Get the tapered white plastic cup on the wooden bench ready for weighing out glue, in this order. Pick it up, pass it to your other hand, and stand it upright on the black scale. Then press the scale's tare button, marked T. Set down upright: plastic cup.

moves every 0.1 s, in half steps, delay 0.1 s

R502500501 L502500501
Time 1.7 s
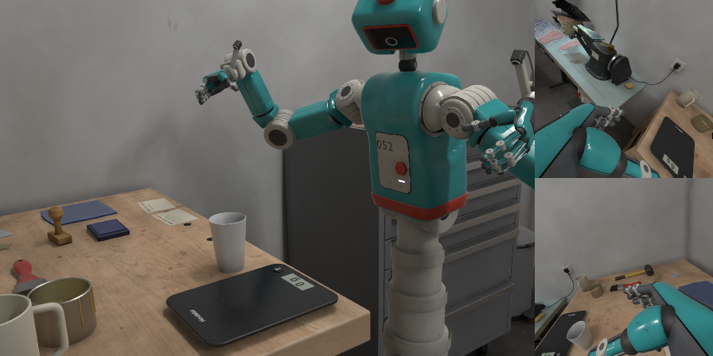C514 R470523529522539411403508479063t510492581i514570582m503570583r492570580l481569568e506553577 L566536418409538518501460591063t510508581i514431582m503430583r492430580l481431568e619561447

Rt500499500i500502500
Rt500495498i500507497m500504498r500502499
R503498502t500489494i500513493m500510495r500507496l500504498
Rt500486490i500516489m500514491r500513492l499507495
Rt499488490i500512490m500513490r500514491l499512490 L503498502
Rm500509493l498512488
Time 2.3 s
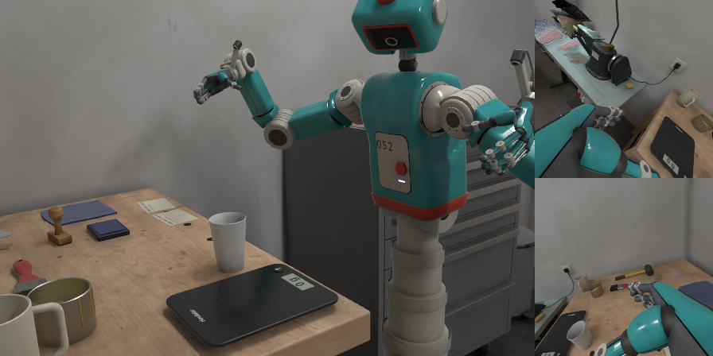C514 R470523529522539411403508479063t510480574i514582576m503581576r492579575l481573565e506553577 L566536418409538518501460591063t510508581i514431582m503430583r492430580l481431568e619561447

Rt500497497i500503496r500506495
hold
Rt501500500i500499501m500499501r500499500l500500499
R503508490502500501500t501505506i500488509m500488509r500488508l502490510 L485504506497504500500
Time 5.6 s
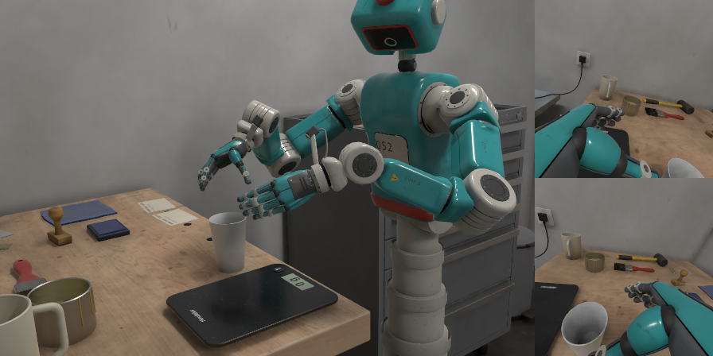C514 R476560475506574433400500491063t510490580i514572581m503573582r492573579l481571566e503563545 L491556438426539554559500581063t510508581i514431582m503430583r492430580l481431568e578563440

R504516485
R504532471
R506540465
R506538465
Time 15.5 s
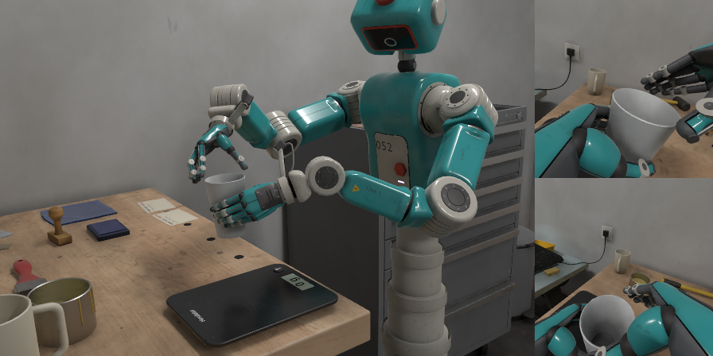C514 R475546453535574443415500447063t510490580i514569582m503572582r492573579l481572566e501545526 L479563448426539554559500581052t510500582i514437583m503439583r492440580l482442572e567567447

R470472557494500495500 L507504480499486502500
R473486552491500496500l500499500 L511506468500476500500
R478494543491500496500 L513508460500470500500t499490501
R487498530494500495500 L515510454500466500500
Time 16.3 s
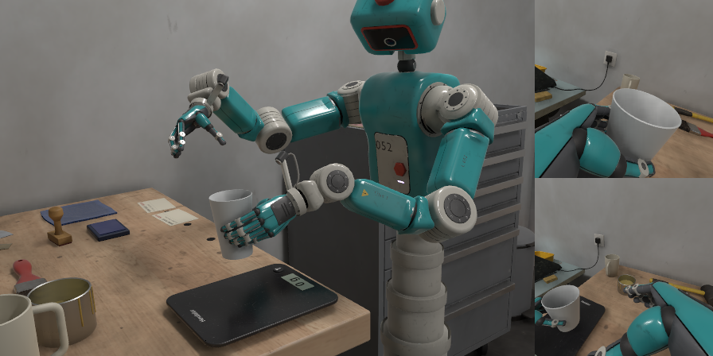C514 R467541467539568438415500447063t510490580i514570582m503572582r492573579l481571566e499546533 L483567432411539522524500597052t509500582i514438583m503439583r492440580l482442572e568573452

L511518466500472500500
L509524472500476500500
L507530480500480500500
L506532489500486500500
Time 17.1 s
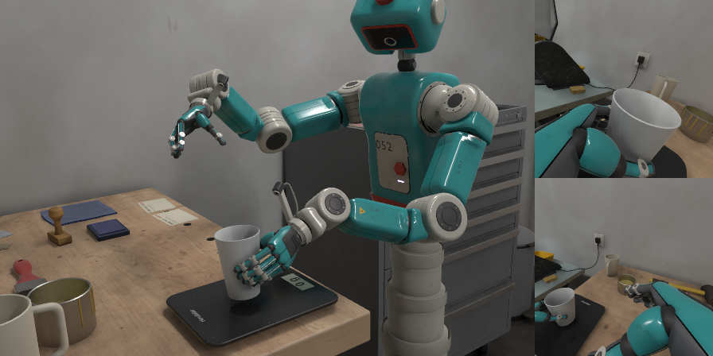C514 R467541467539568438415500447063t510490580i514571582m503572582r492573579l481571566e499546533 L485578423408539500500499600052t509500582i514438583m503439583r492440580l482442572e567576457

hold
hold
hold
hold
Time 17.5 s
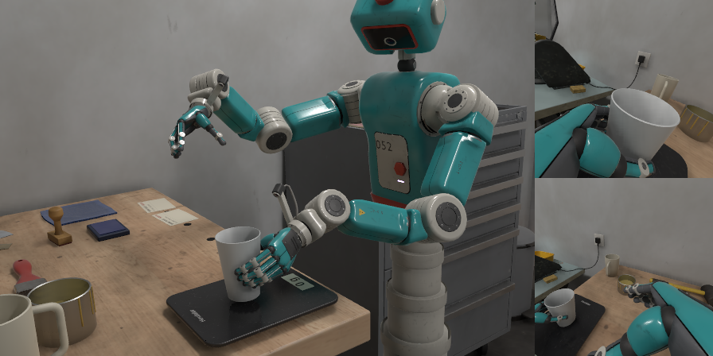C514 R467541467539568438415500447063t510490580i514571582m503572582r492573579l481571566e499546533 L485577423408539500500499600051t510499582i513437583m502438583r492440580l482442572e567576457

R504498501
hold
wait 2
L503502502t499491501r501502500
L503506502499500502500
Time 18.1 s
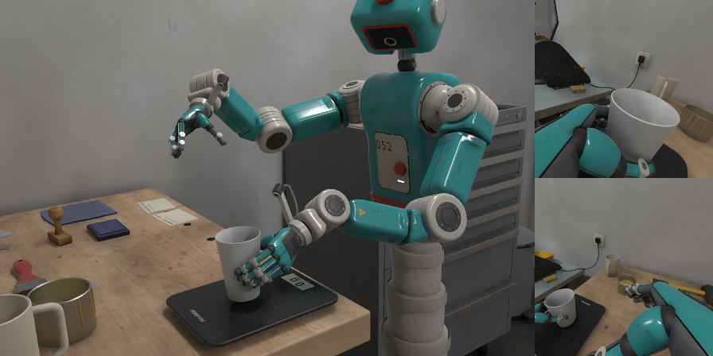C514 R467541466539568438415500447063t510490580i514571582m503572582r492573579l481571566e499545533 L485578423408539500500500600052t510499582i513437583m502439583r492440580l482442572e567576457

L503508502499500504500
L503508502498500506500
L502508501
L502508501
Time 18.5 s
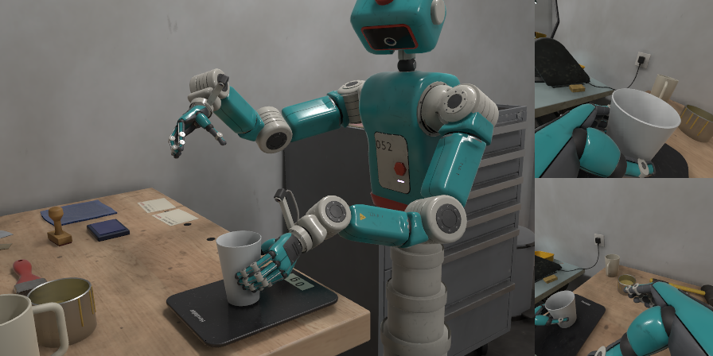C514 R467541466539568438415500447063t510490580i514571582m503572582r492573579l481571566e499545533 L484580423407537499500501600052t509500582i513438583m502439583r492440580l482442572e567577459

R504500501 L504504501
L504504501
L502504501
L502498501
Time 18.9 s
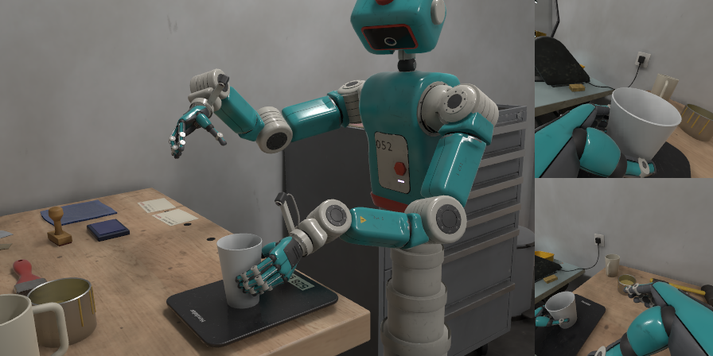C514 R467541466539568438415500447063t510490580i514571582m503572582r492573579l481571566e499546533 L485581423407536499500501600052t511500583i513438583m503439583r493440580l482442572e567577459

hold
hold
hold
Lt498491500i501505501r499502500
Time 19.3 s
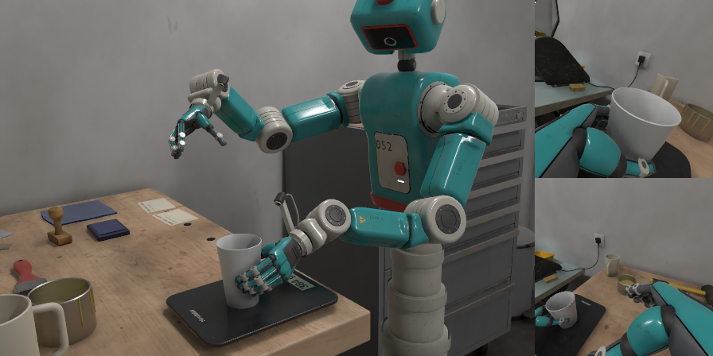C514 R467541466539568438415500447063t510490580i514571582m503572582r492573579l481571566e499546533 L484581423407537499500501600052t510500583i513438583m503439583r492440580l482442572e567577459

hold
Lt498493500i501504501m500502500
Lt500497500i500502500m500501500r500501500
Lt500501500i499499500m500499500r501499500l500499500
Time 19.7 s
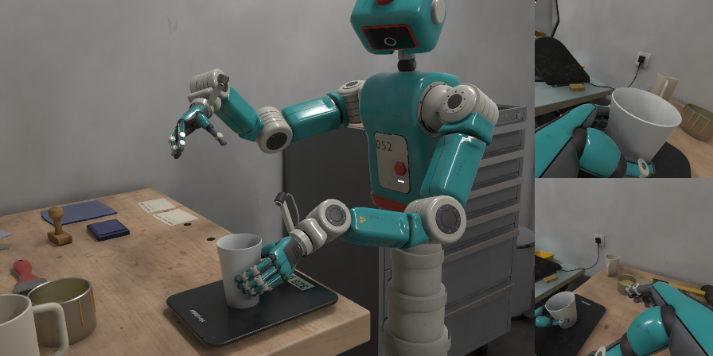C514 R467541466539568438415500447063t510490580i514571582m503572582r492573579l481571566e499546533 L485580423407537499500501600052t510500582i514438583m503438583r492440580l482442572e567577459

Lt500503501i499497500m500497500r501497500l500497499
Lt500504500i500495500m500495500r501495500l500495498
Lt500505499i500494499m500493500r500491500l500493497
Ll500494497
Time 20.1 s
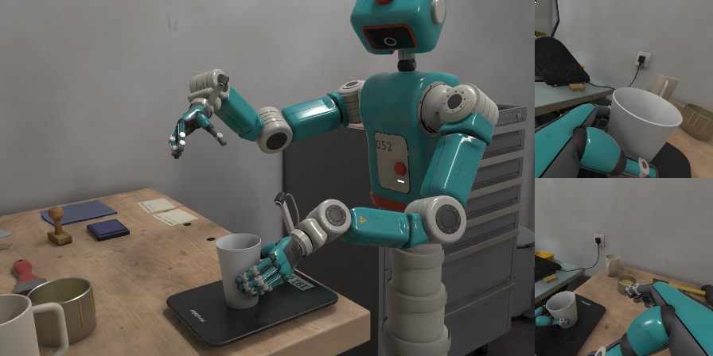C514 R467541466539568438415500447063t510490580i514571582m503572582r492573579l481571566e499546533 L485581423407537499500501600062t510504582i513432582m503433583r493434580l482438571e567577459

Lt500503499l499494497
Li501500500r499499500
hold
L506496502
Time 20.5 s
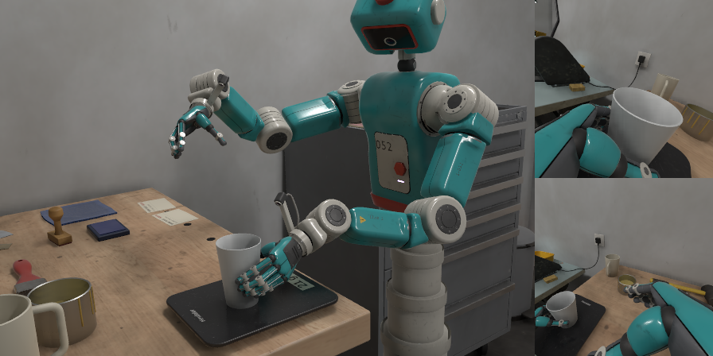C514 R467541466539568438415500447063t510490580i514571582m503572582r492573579l481571566e499546533 L485581423407537499500501600063t510507581i514431582m503430583r492430580l482433568e567577459

L520490503
L539482502
L562474504497502498500
L573470510492504497500
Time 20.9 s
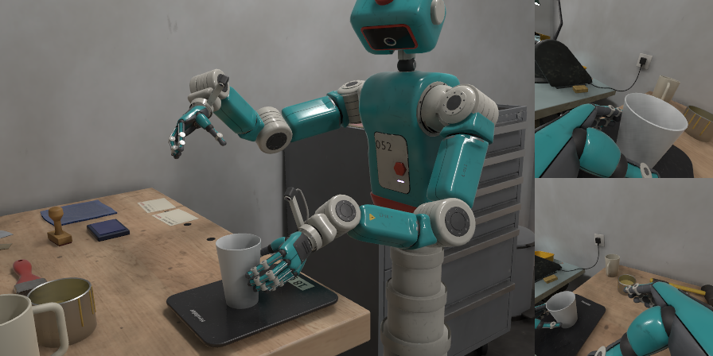C514 R467541466539568438415500447063t510490580i514571582m503572582r492573579l481571566e499546533 L492577423407537500500501600063t510507581i514431582m503430583r492430580l482433568e574579457

L557480520485512494500
L533496530477520488500
L512506534474522485500
L504512535474522485500
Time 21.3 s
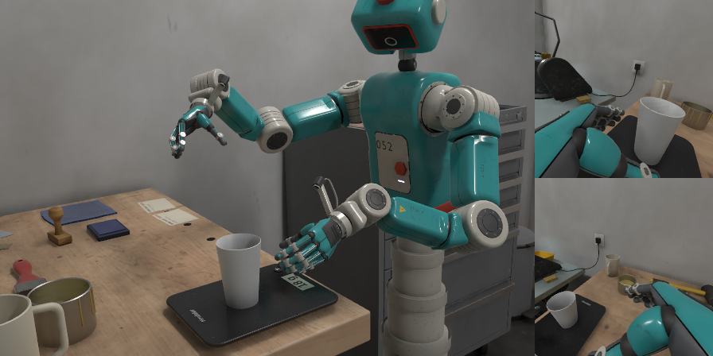C514 R467541466539568438415500447063t510490580i514571582m503572582r492573579l481571566e499545533 L500576428411545505513515598063t510507581i514431582m503430583r492430580l482433568e584579454

L499514534472522487500
L498514536472524487500
L498512536474524485500e506488482
L499512534474522485500e503486482
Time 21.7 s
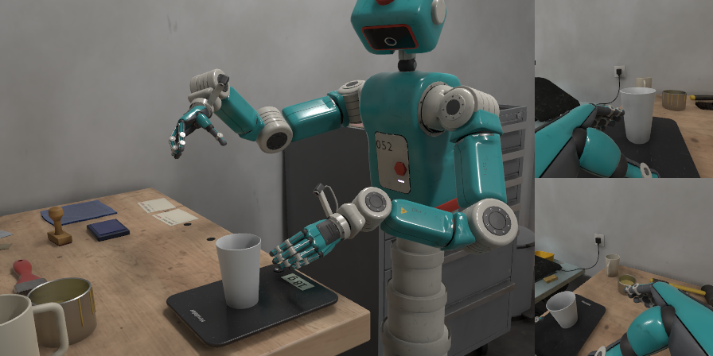C514 R467541466539568438415500447063t510490580i514571582m503572582r492573579l481571566e499546533 L499579436417555509531532589063t510507581i514431582m503430583r492430580l482433568e587578452

L499512534474522488500e500488487
L499512534474522488500
L499512532477520488500
L498510529478518489500
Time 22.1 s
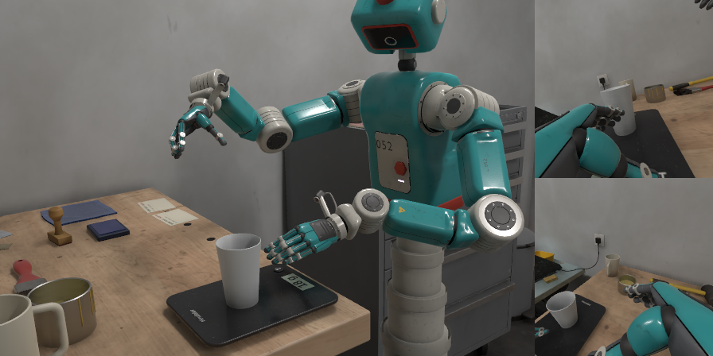C514 R467541466539568438415500447063t510490580i514571582m503572582r492573579l481571566e499545533 L499583443425565511548544576063t510507581i514431582m503430583r492430580l482433568e587576449

L499508524482514491500
L499506522484512491500
L501506518488510493500
L502504514491508496500
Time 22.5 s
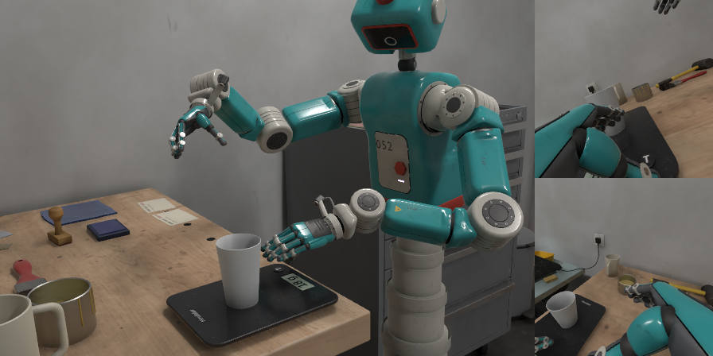C514 R467541466539568438415500447063t510490580i514571582m503572582r492573579l481571566e499545533 L499585447430571509558549566063t510507581i514431582m503430583r492430580l482433568e587575448

L501502508
L500498503498502499500
hold
hold
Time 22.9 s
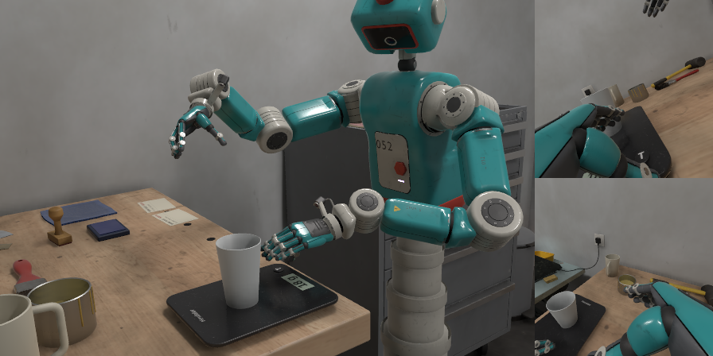C514 R467541466539568438415500447063t510490580i514571582m503572582r492573579l481571566e499545533 L499585448431572509560549563063t510507581i514431582m503430583r492430580l482433568e587575448

hold
Lt509498501i500496498m500498500
Lt529478499i501491496m500490498r500495499l499498499
Lt539457489i502482489m500483495r499488495l498497498
Lt529442475i503480485m500477490r498479488l495492494
Lt500442469i502485487m500479487r498484490l494489490
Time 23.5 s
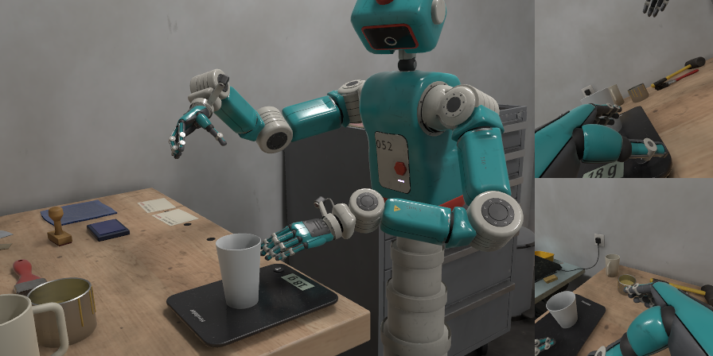C514 R467541466539568438415500447063t510490580i514571582m503572582r492573579l481571566e499545533 L499585448431572509560549563053t545480577i516418576m502417580r491422577l480431567e587575448

Lm500488492r498489492l494490491
Lt487483490m500495495r499495495l496493493
Lt493496499i499504504m500502502r499497497l498496495
Lt497507505i495522515m500522512r500512508l499501501
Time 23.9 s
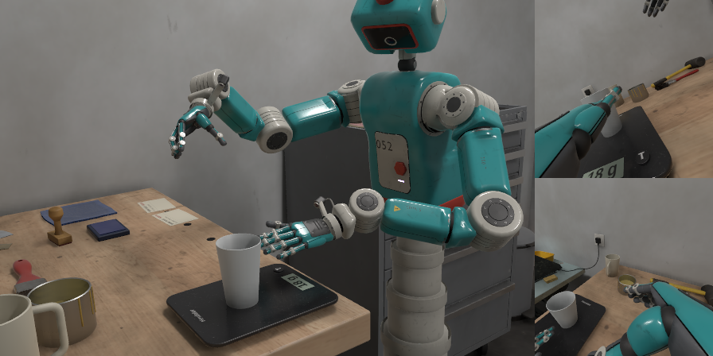C514 R467541466539568438415500447063t510490580i514571582m503572582r492573579l481571566e499545533 L499585448431572509560549563019t540433550i517407567m502401570r489407567l474421559e587575448

Lt494516508i494544518m500555506r502542512l503524511
Lt487525506i496551511m501563483r504563492l509547502
Lt480530498i499539502m502545467r504551469l510549481
Lt483523497r502526468l505530472
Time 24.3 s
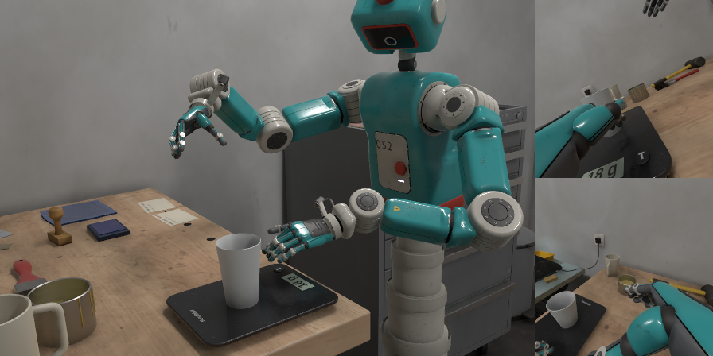C514 R467541466539568438415500447063t510490580i514571582m503572582r492573579l481571566e499545533 L499585448431572509560549563000t529451558i511454585m503463569r492461572l482456567e587575448

Lt490514496l503508479
Lt495505498i500503499l502500491
Lr500500497
L502502504t498501499i500502499
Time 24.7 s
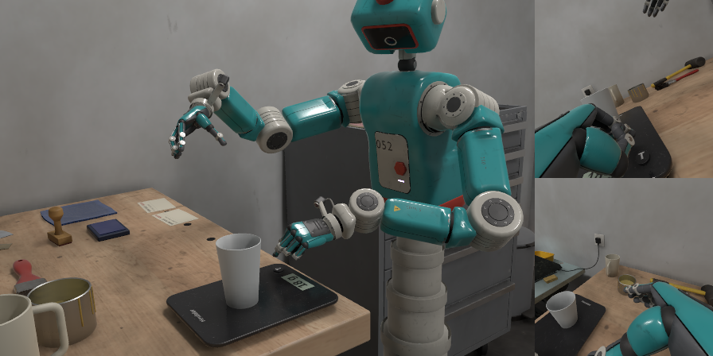C514 R467541466539568438415500447063t510490580i514571582m503572582r492573579l481571566e499545533 L499585448431572509560549563000t515470554i511467583m504471549r493474546l485474540e587575448

L502506504i500501500
L502508501
L502508501
L502508501
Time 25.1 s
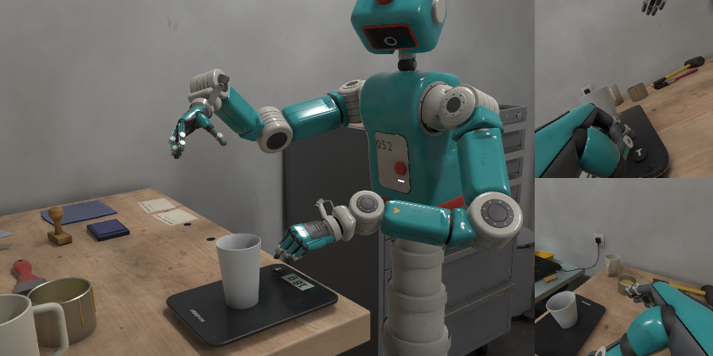C514 R467541466539568438415500447063t510490580i514571582m503572582r492573579l481571566e499545533 L499586448431572509560549563000t514470553i511468582m504471549r493474544l485474540e587575449

L502508501
L502508501
L502508501
L502508501
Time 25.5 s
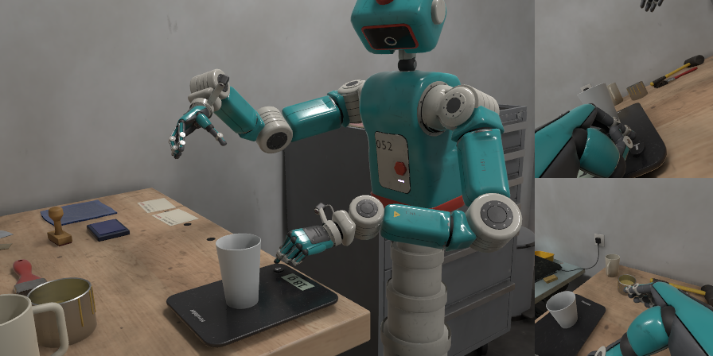C514 R467541466539568438415500447063t510490580i514571582m503572582r492573579l481571566e499545533 L498588448431572510560549563000t514471553i511468582m504471549r493474544l485474540e587576450

L502508501
L502506501
L502504501
L502504501
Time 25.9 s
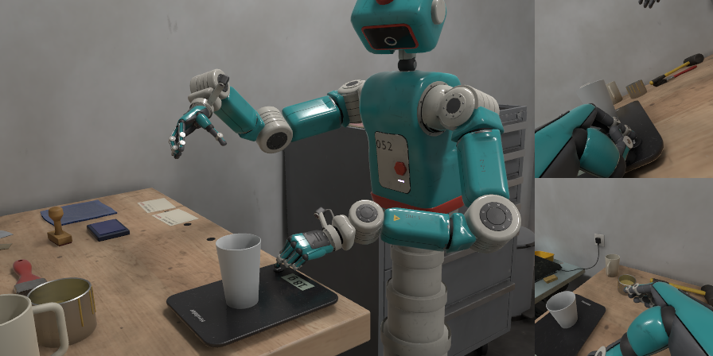C514 R467541466539568438415500447063t510490580i514571582m503572582r492573579l481571566e499545533 L498590448431572509560549563000t514471553i511468582m504471549r493474544l485474540e587577450

L503504502
L503506502
L502506501
L502506501
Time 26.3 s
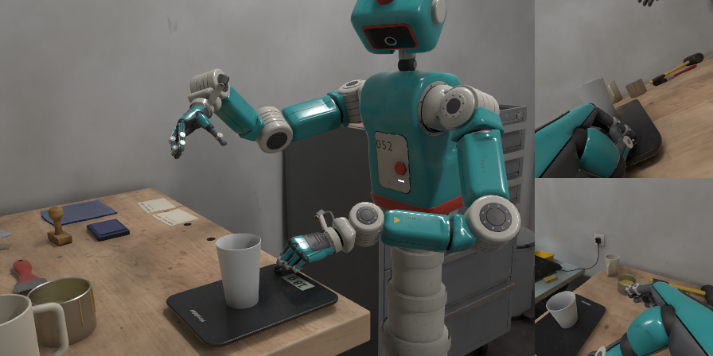C514 R467541466539568438415500447063t510490580i514571582m503572582r492573579l481571566e499545533 L499591448431572509560549563000t514471553i511468582m504471549r493474544l485474540e587577451

L502498501
hold
hold
hold
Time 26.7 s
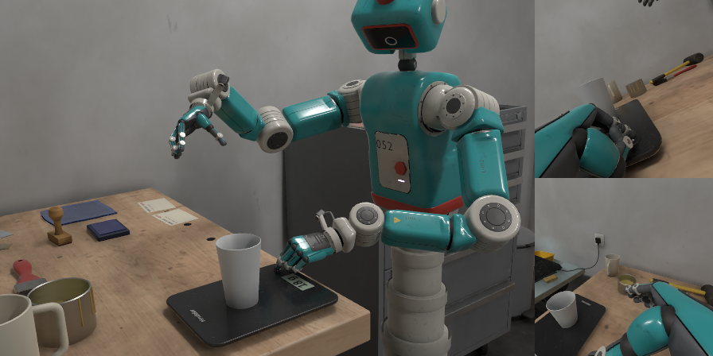C514 R467541466539568438415500447063t510490580i514571582m503572582r492573579l481571566e499545533 L498591448431572509560549563000t514471553i511468582m504471549r493474544l485474540e587577451

Li500501500
hold
L502488501
L502468501
L507448500
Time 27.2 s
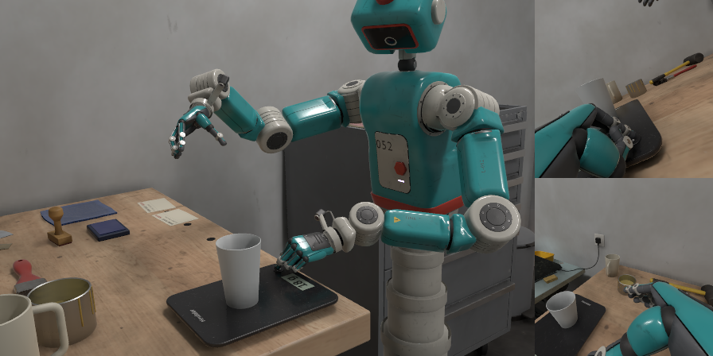C514 R467541466539568438415500447063t510490580i514571582m503572582r492573579l481571566e499545533 L499589448431572509560549563000t514471553i511469582m504471549r493474544l485474540e587576450

L520432500
L530428497
L532432497
L531438498
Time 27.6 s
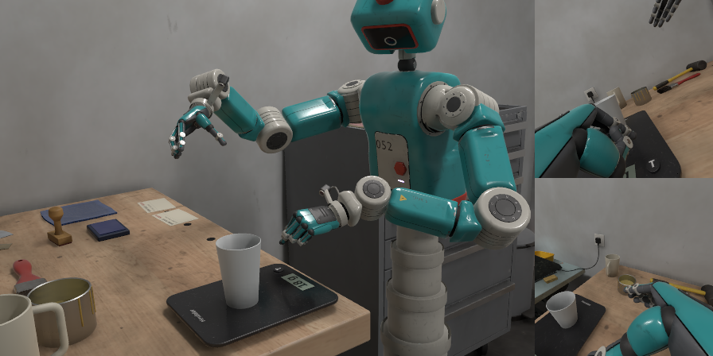C514 R467541466539568438415500447063t510490580i514571582m503572582r492573579l481571566e499545533 L503576447431572509560549563000t514471553i511469582m504471549r493474544l485474540e590570444

L527446500
L523456500e508472479
L518464499
L513474500
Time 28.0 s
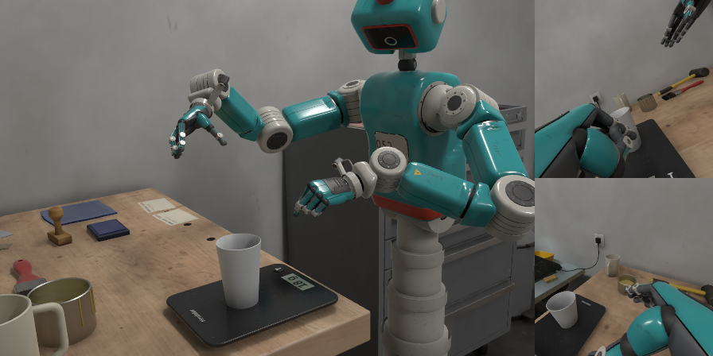C514 R467541466539568438415500447063t510490580i514571582m503572582r492573579l481571566e499545533 L508565446431572509560549563000t514471553i511469582m504471549r493474544l485474540e593565439

hold
L503496502
hold
hold
Lt500500502i500498501
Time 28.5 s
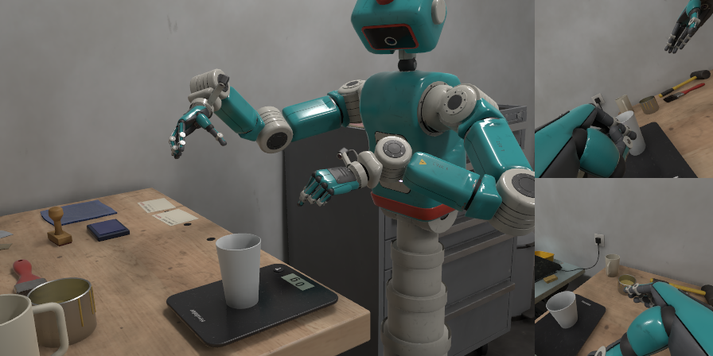C514 R467541466539568438415500447063t510490580i514571582m503572582r492573579l481571566e499545533 L509563446431572509560549563000t514471553i511469582m504471549r493474544l485474540e593564439

Lt499501512i499488503m500500508r500500503
Lt498513525i500475503m499491522r500500515l501502509
Lt497528527i501469500m498471531r499484532l500493525
Lt497535516i503473497m499462524r499460532l496472531
Lm500469512r499459520l495457518
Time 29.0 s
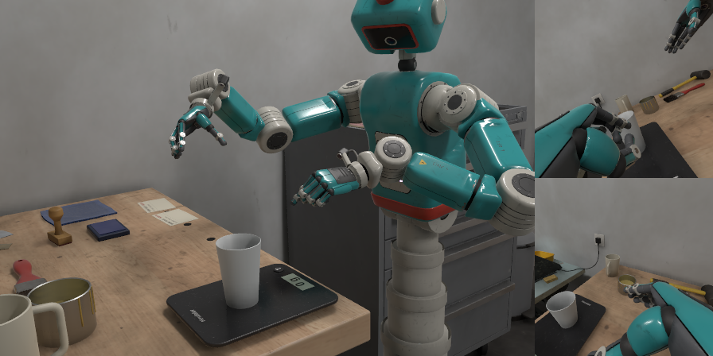C514 R467541466539568438415500447063t510490580i514571582m503572582r492573579l481571566e499545533 L509563446431572509560549563029t511488581i511442585m503455578r493468569l485474558e593564439

Lt499514499m500483502r500474505l497466504
Lr500488499l500483497
Lm500497499l501494498
Ll500497498
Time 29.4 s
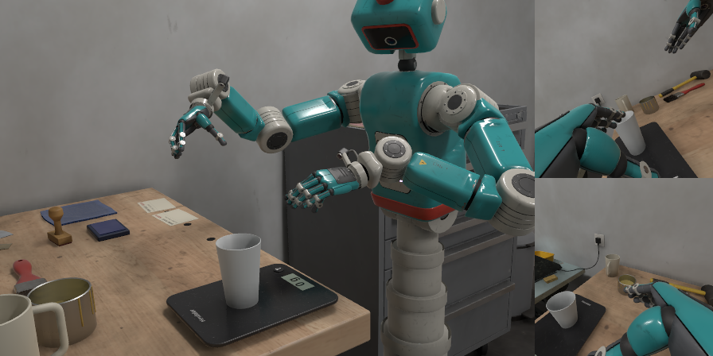C514 R467541466539568438415500447063t510490580i514571582m503572582r492573579l481571566e499545533 L509563446431572509560549563063t510508581i513433583m502431583r492432581l482434569e593564439

hold
hold
hold
hold
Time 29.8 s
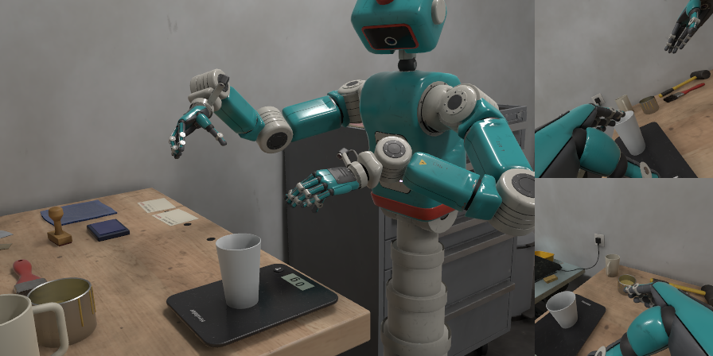C514 R467541466539568438415500447063t510490580i514571582m503572582r492573579l481571566e499545533 L509563446431572509560549563063t510508581i513433583m503430582r492430580l482434569e593564439

hold
hold
hold
